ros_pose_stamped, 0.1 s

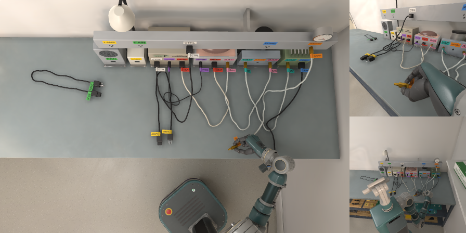R 248 -406 901, 30 52 -80, 91 -40 9, 4, tips 18 33 124, 16 58 126, 7 45 62, -10 43 56, -22 42 51. Base. Camera 408 -167 2125, 10 -9 -99, -64 -77 0
pose: {position: {x: 0.2484, y: -0.4063, z: 0.9010}, orientation: {x: -0.787, y: -0.529, z: -0.286, w: 0.138}}
gripper: {position: 0.0037}
thumb: {thumb_x: 0.0180, thumb_y: 0.0328, thumb_z: 0.1243}
index: {index_x: 0.0157, index_y: 0.0582, index_z: 0.1256}
middle: {middle_x: 0.0067, middle_y: 0.0448, middle_z: 0.0625}
ring: {ring_x: -0.0099, ring_y: 0.0431, ring_z: 0.0557}
little: {little_x: -0.0218, little_y: 0.0421, little_z: 0.0510}
base: {forward: 0.0000, left: 0.0000, turn_left: 0.000}

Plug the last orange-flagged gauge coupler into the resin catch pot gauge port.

pose: {position: {x: 0.2586, y: -0.4242, z: 0.9326}, orientation: {x: -0.819, y: -0.479, z: -0.288, w: 0.127}}
gripper: {position: 0.0000}
thumb: {thumb_x: 0.0181, thumb_y: 0.0479, thumb_z: 0.1193}
index: {index_x: 0.0186, index_y: 0.0426, index_z: 0.1196}
middle: {middle_x: 0.0067, middle_y: 0.0448, middle_z: 0.0623}
ring: {ring_x: -0.0100, ring_y: 0.0433, ring_z: 0.0554}
little: {little_x: -0.0214, little_y: 0.0421, little_z: 0.0511}
